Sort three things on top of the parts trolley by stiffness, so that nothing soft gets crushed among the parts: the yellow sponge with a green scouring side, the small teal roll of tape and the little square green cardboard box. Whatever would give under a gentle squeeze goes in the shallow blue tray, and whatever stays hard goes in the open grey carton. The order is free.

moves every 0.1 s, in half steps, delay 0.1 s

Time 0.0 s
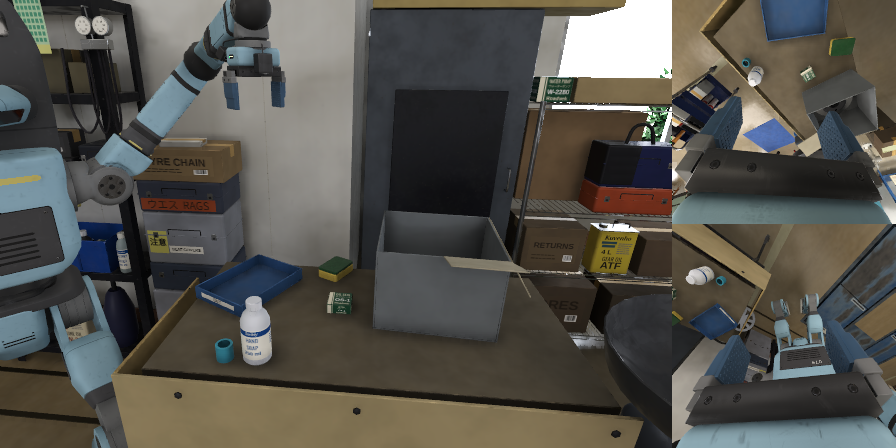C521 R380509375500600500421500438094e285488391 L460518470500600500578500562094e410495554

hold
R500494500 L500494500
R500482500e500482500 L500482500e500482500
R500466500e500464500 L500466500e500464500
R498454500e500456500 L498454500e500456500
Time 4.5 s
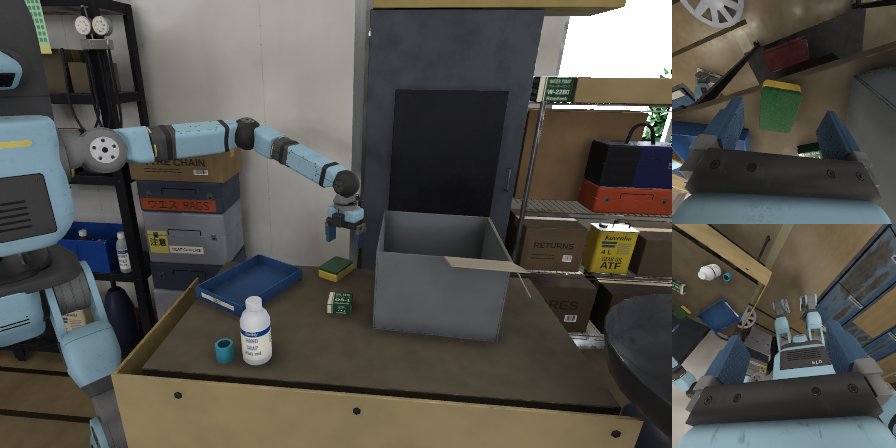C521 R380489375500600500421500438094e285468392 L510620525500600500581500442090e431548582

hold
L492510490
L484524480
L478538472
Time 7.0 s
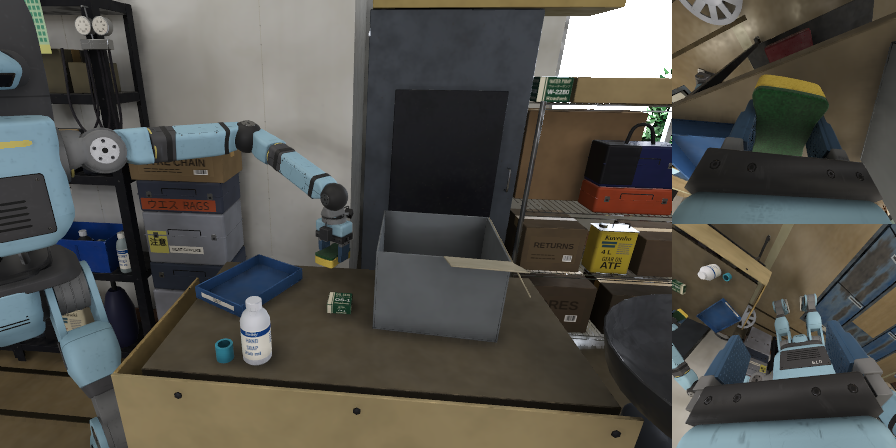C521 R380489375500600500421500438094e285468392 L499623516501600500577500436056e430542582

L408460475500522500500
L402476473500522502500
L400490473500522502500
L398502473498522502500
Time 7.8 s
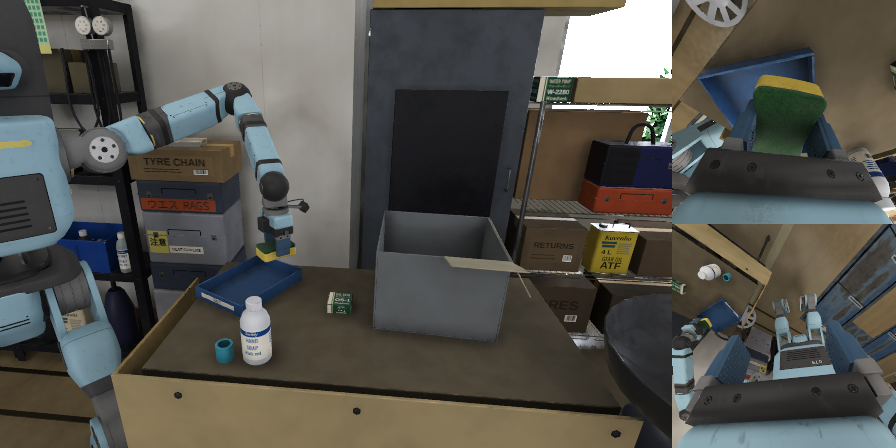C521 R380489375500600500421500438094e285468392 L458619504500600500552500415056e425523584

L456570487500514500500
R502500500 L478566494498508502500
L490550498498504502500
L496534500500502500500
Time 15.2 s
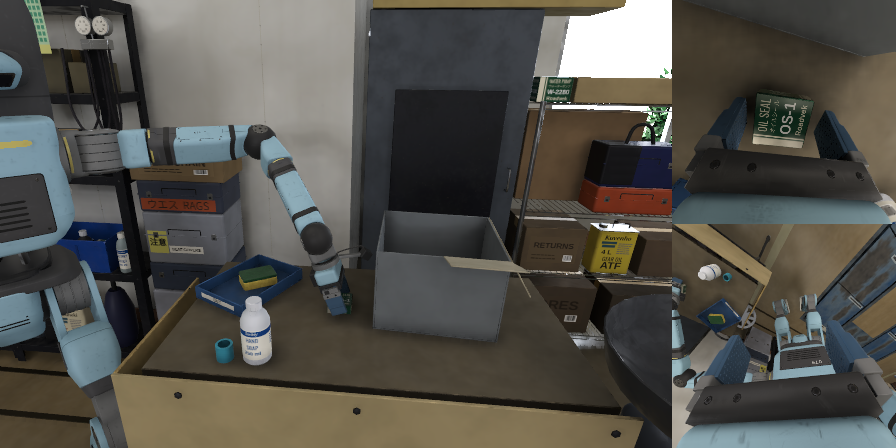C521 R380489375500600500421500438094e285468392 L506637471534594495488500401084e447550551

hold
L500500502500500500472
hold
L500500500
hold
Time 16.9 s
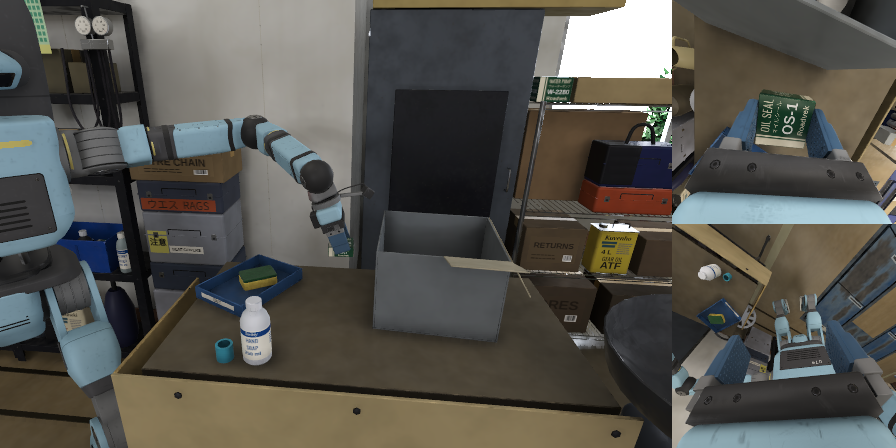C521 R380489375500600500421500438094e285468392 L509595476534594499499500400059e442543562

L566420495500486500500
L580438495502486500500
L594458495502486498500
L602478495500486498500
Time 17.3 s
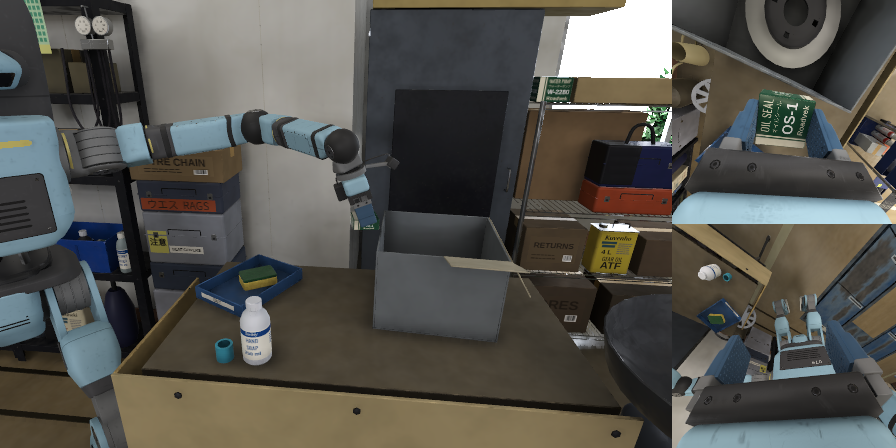C521 R380489375500600500421500438094e285468392 L526580475533594503510500400059e446538550

L606492493500486498500e519482406
L604506493500486498500
L586538495500486498500
L566572497500486498500
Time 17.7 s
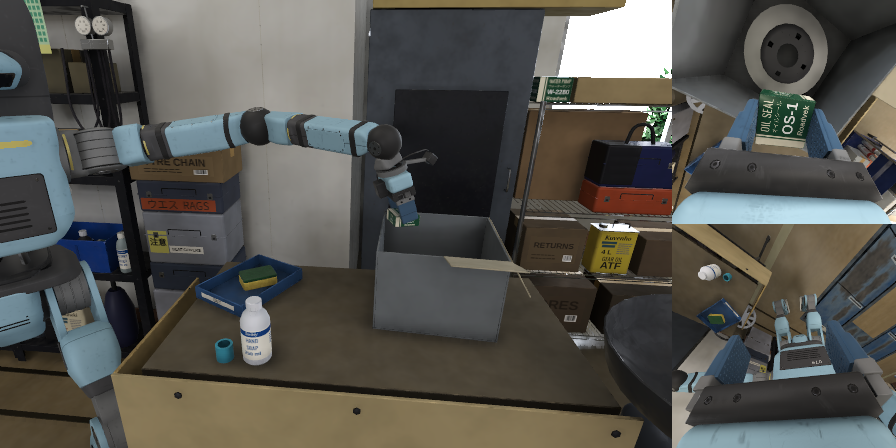C521 R380489375500600500421500438094e285468392 L547582474532594506520500402059e450538528

L544594501502486498500
L524606500502486498500
L512608500500488498500e500548466
L506606500500490498500e500546468
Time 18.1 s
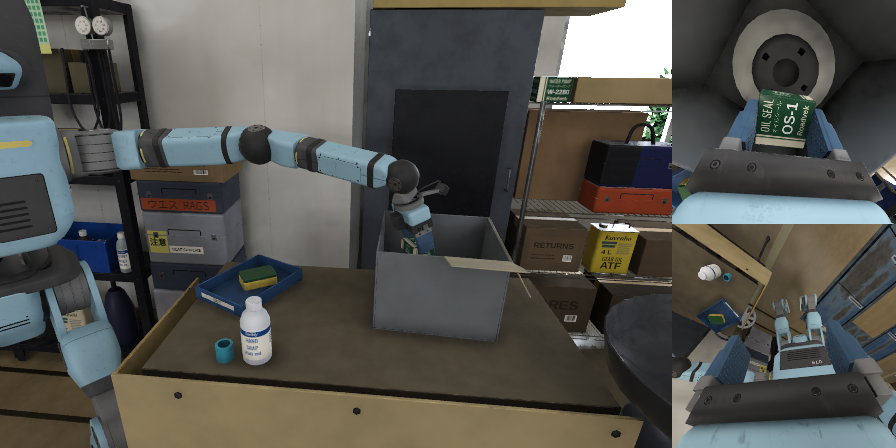C521 R381489375500600500421500438094e285468392 L554604474532594510530500405059e452548516

L502596502
L500582502
L500560500
L498540500
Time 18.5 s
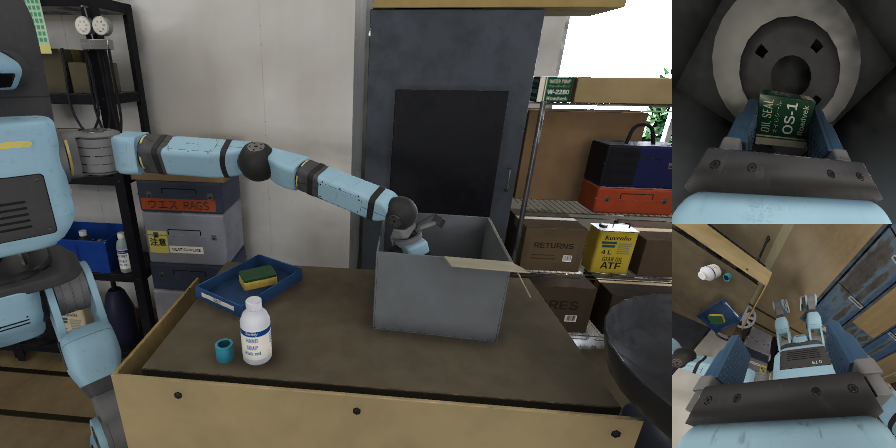C521 R381489375500600500421500438094e285468392 L554622474532594511533500405059e451558511

L498518500
hold
L500500500
hold
L500500500500500500514
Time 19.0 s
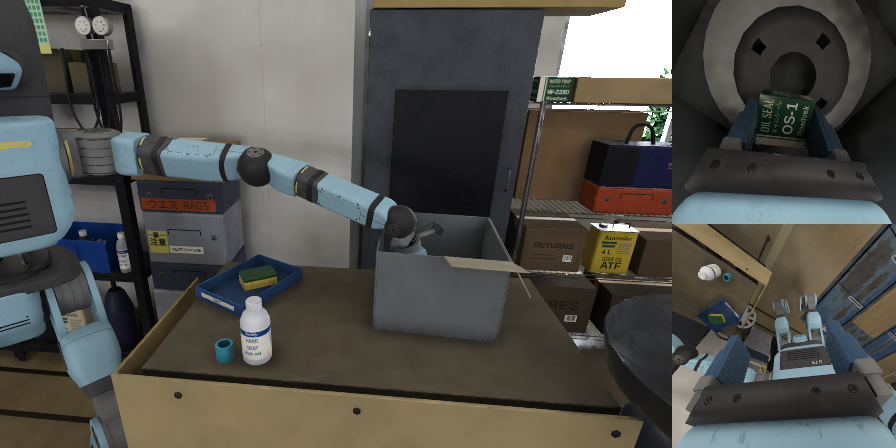C521 R380489375500600500421500438094e285468392 L554625474532594511533500405059e451559511

hold
hold
hold
L500498500
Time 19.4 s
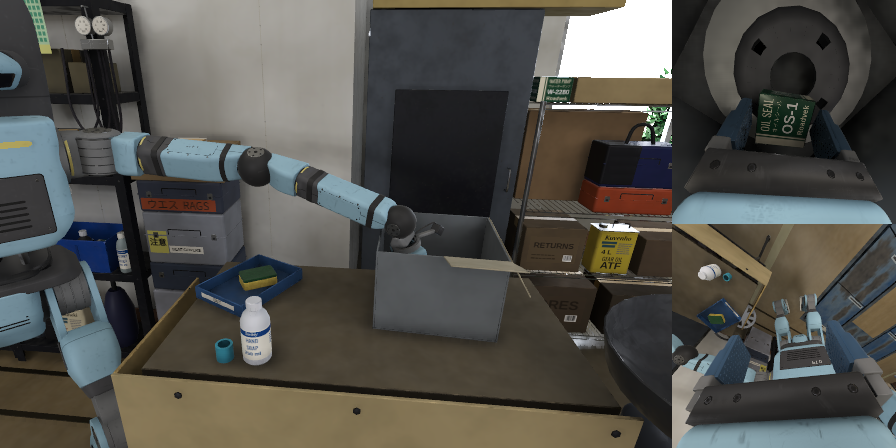C521 R380489375500600500421500438094e285468392 L554625474532594511533500405073e451559511

L500478500
L500454500
L500428500
Re500498500 L498410500500500500486e502452516
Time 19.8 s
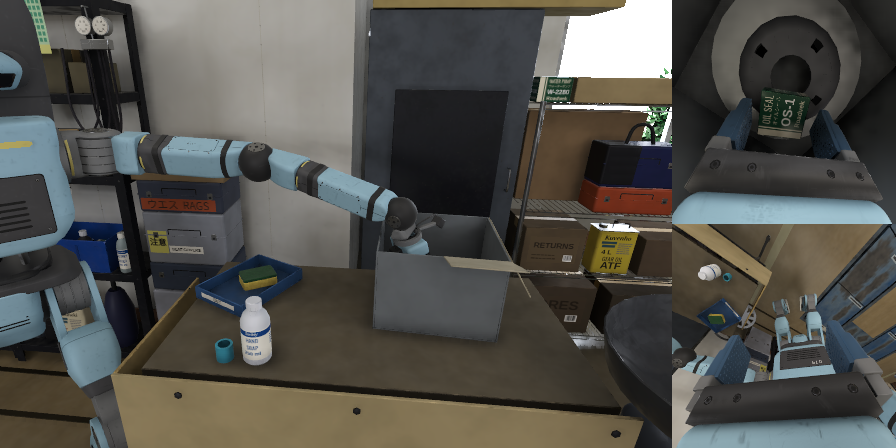C521 R381489375500600500421500438094e285468392 L554615474532594511533500405073e451554514

L500398500e500444514
L500396500
L496396498
L492396496
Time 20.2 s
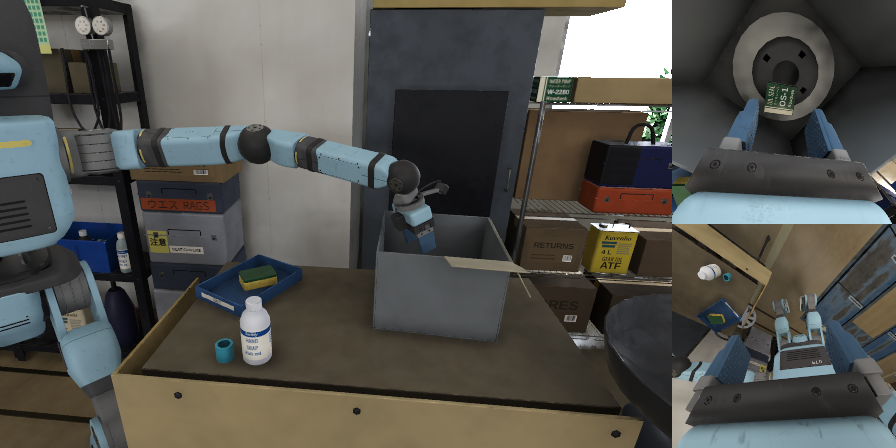C521 R380489375500600500421500438094e285468392 L554592474532594511533500405059e451543517

L482398492
L470402488e494450524
L450418479500500498500e493452542
L430440469502500496500e491462554
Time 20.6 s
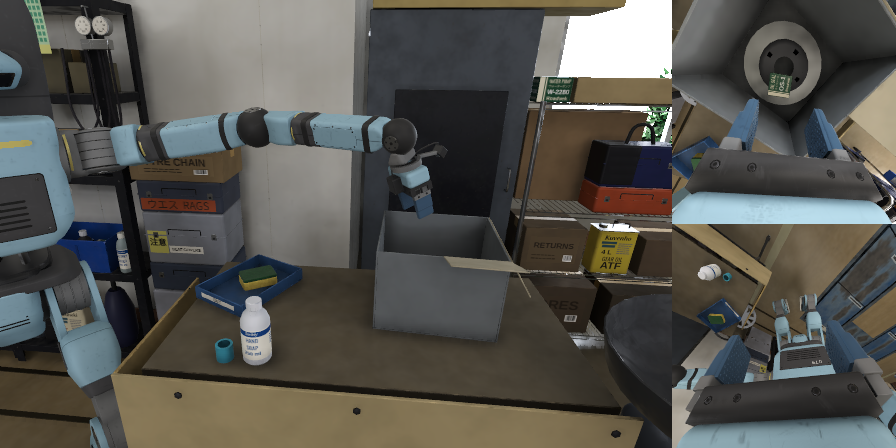C521 R380489375500600500421500438094e285468392 L547571471533594511533500405059e450532524

L416468463502502496500
L409490459502502496500
L405502457502502496500
L405504455502502496500e494492530
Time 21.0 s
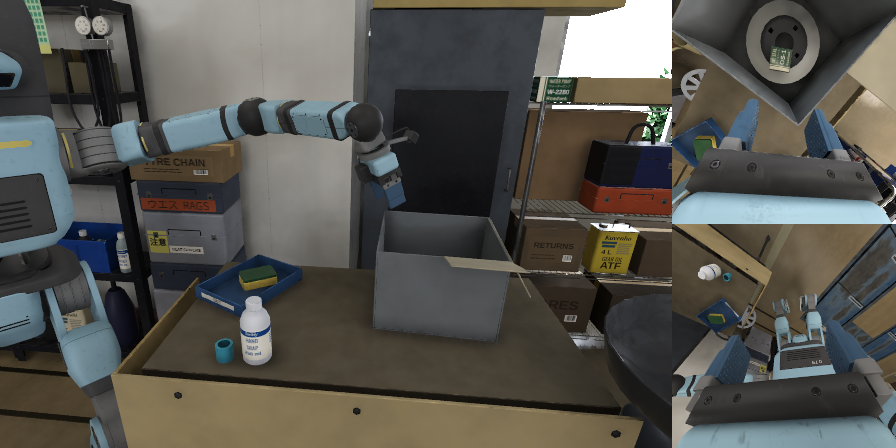C521 R381489375500600500421500438094e285468392 L527567462537592512531500405059e448530535

L405500457502502496500
L403500455500502496500
L403502455500502496500
L403504457502502496500e498490498
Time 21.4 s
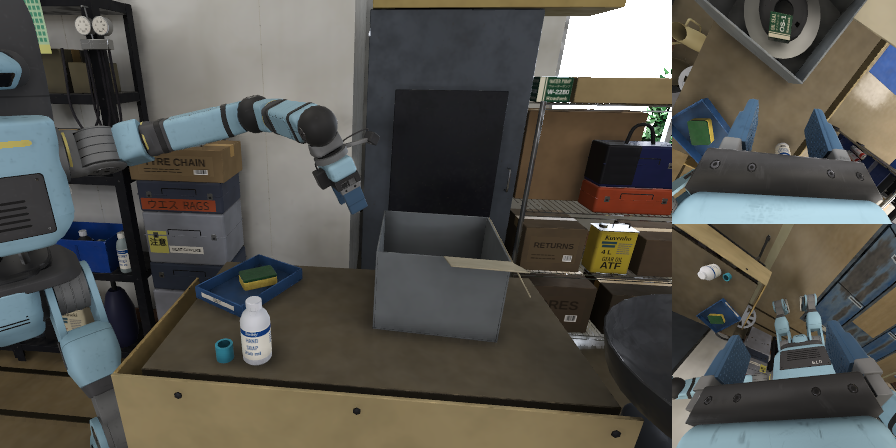C521 R380489375500600500421500438094e285468392 L506566452541590512530499405059e447528538

L405504457e498484490
L405504455502502498500
L405510455502502496500
L407520457502502496500
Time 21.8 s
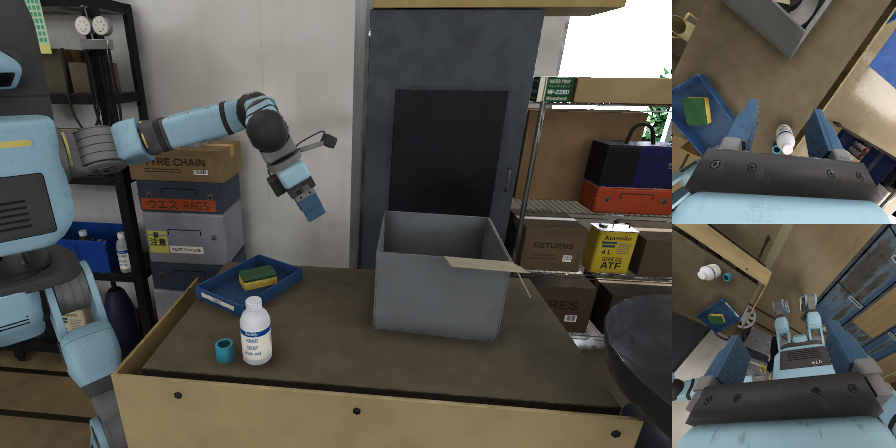C521 R380489375500600500421500438094e285468392 L485567443545588513529500404059e447526535

L411536459502502496500e502494464
L415548459502502496500e503494460
L422562463502502496500e505504456
L430572467500502496500e505508454
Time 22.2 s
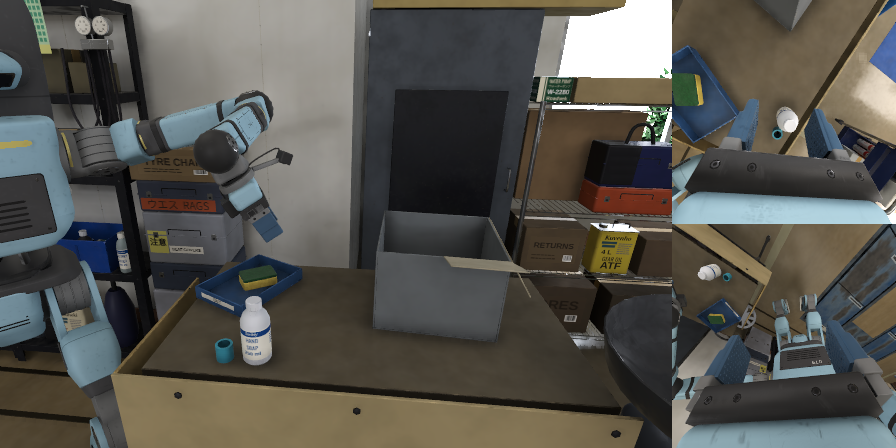C521 R380489375500600500421500438094e285468392 L466577434548586514527500404059e448525527

L438582473500502496500
L444588475502502496500
L446588475
L446588475
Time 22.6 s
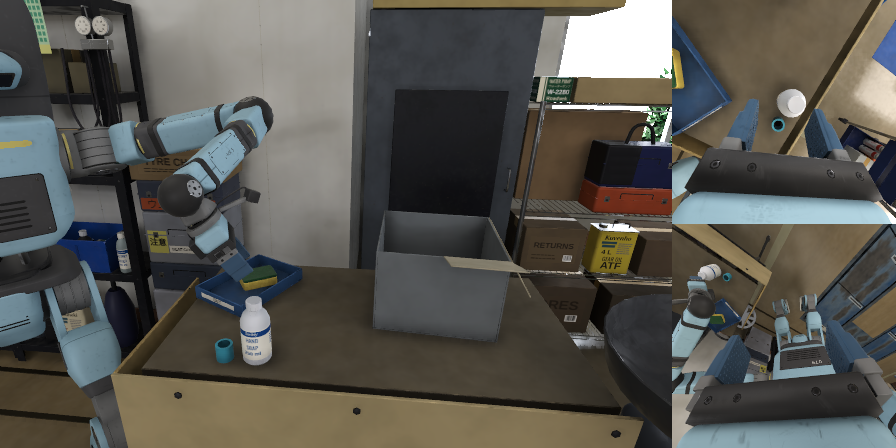C521 R380489375500600500421500438094e285468392 L453596428551585514526500403059e449530516

L450584477e501526446
L454576481
L462560485
L472544488
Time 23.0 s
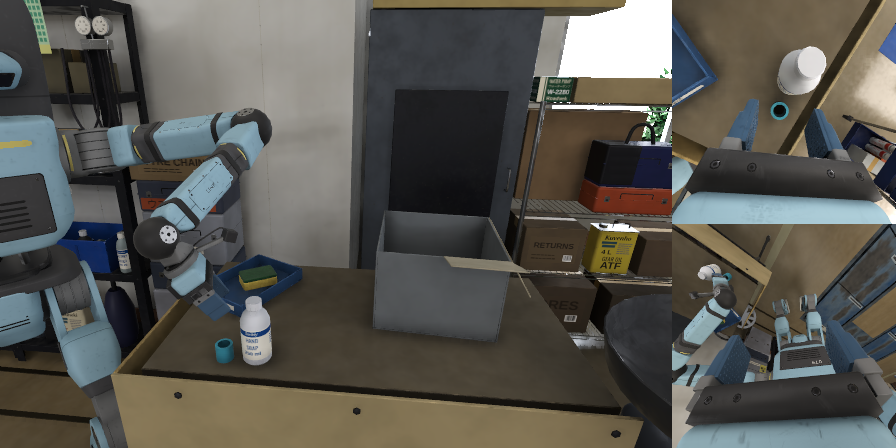C521 R380489375500600500421500438094e285468392 L443612424551585514526500403059e449536505

L486522494
L496506498
L500500500
hold
L500504500
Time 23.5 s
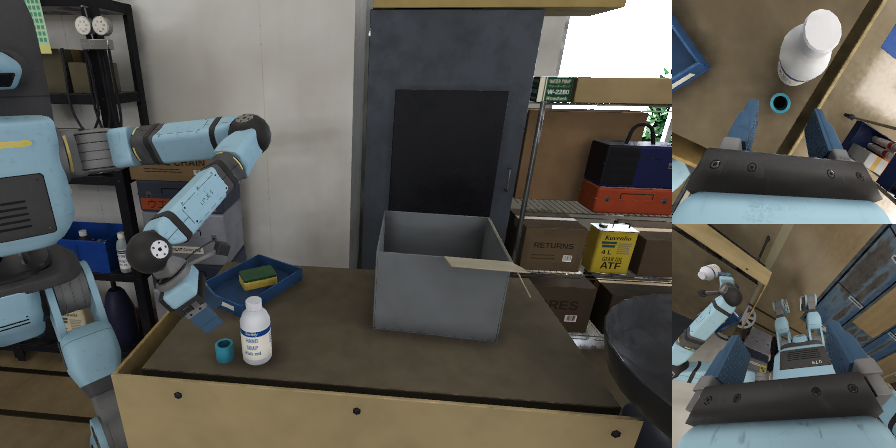C521 R380489375500600500421500438094e285468392 L441615423551585514526500403059e449537503

L500522500
L500544500
L506562504e500526486
L514568504e500528488
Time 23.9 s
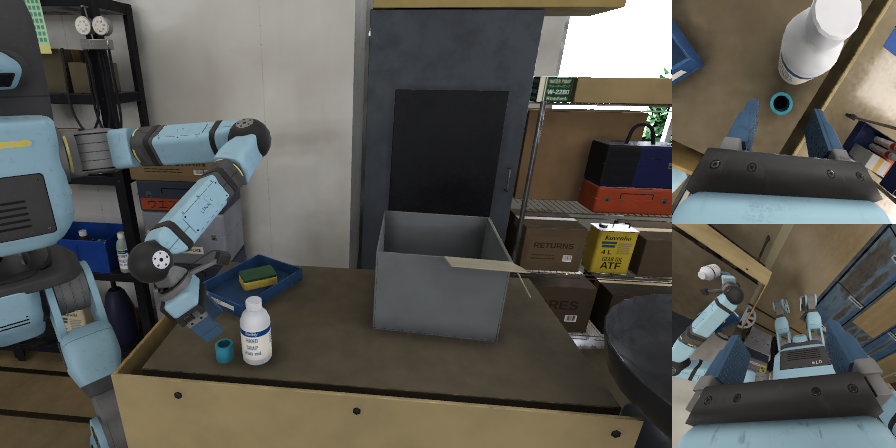C521 R380489375500600500421500438094e285468392 L442624423551585514526500403059e450541501

L518558504498500500500e502526498
L516540504e502518502
L510520504
L502506502
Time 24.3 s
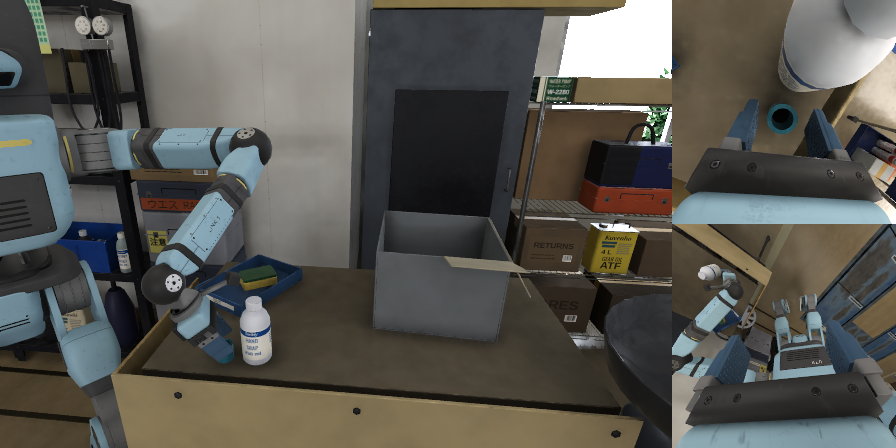C521 R381489375500600500421500438094e285467391 L445634424551585513526500403059e450546500

hold
hold
L500500500500500500472
hold
hold
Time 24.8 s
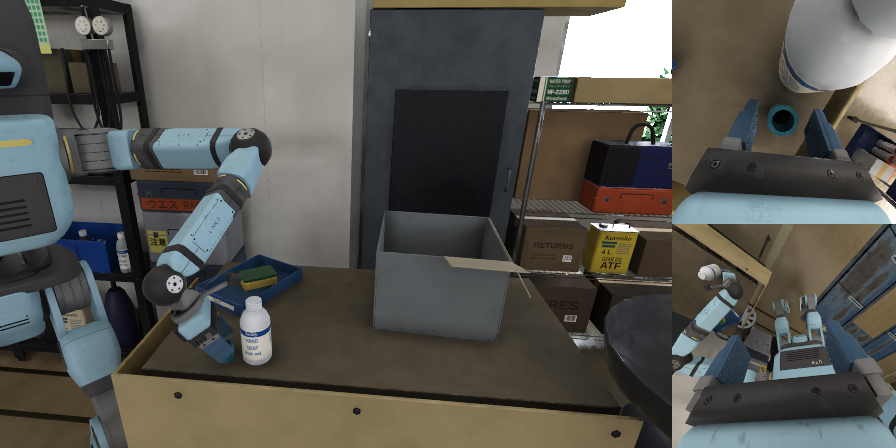C521 R380489375500600500421500438094e285467391 L445633424551585513526499403048e450546500

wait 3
L500500500500500500494
hold
hold
L496478506
L492454512
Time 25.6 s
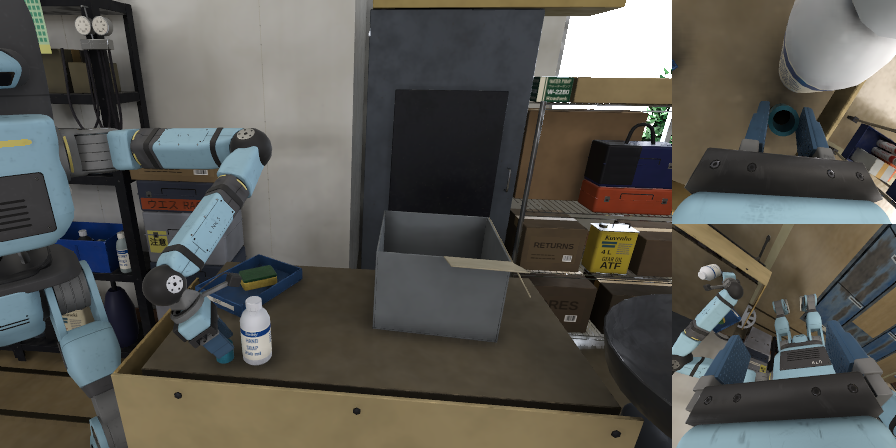C521 R381489375500600500421500438094e285467391 L445633424551585514526500403035e450545501

L488432516
L492414522
L504404524e499454546
L522404526e497454552
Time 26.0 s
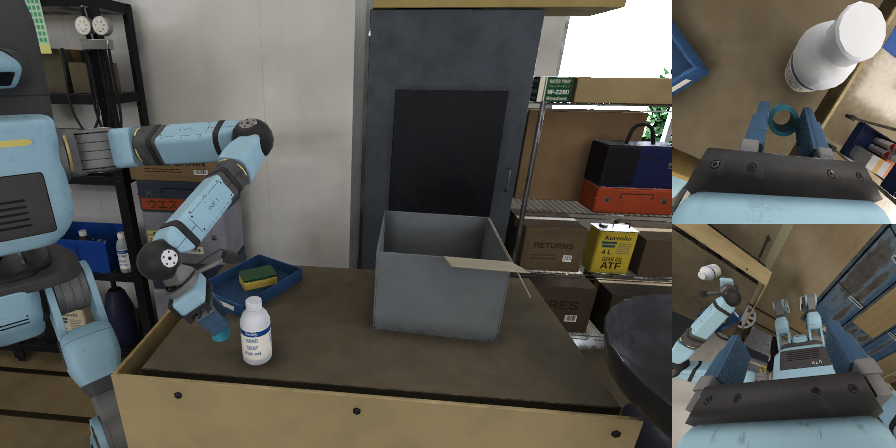C521 R380489375500600500421500438094e285468391 L443617428551585513526499403035e450537510

L538408527e497462558
L550410527502498500500
L556412527
L556414525500498500500
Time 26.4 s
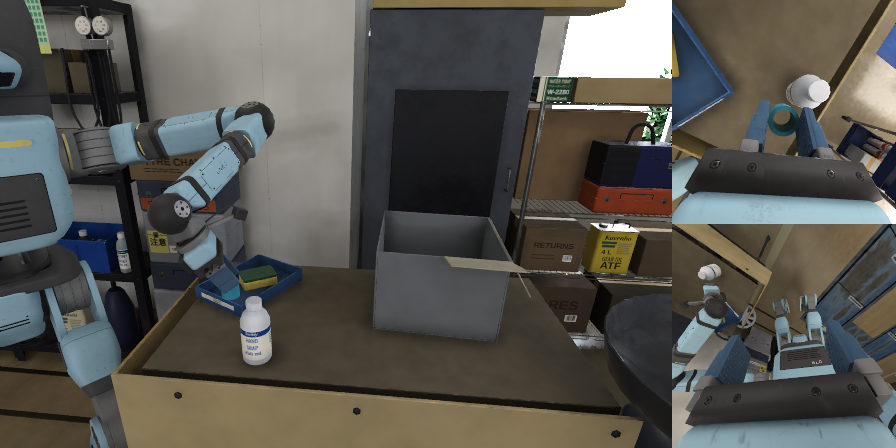C521 R380489375500600500421500438094e285468391 L452596434551585514527500404035e449530523

L554414525
L556414527e491480546
L562420529500498498500e489478542
L568426533
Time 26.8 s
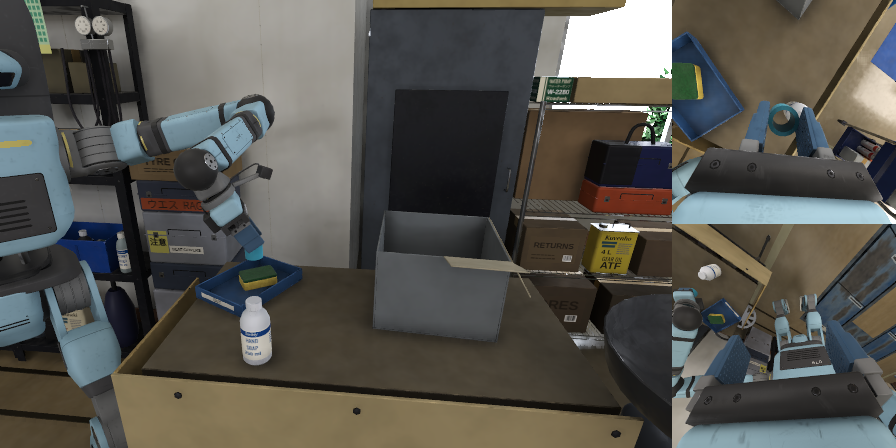C521 R380489375500600500421500438094e285468391 L464577440551585514527499404035e448525534

L576438537502498500500
L583450539
L589466541500498500500
L591478543e496504528
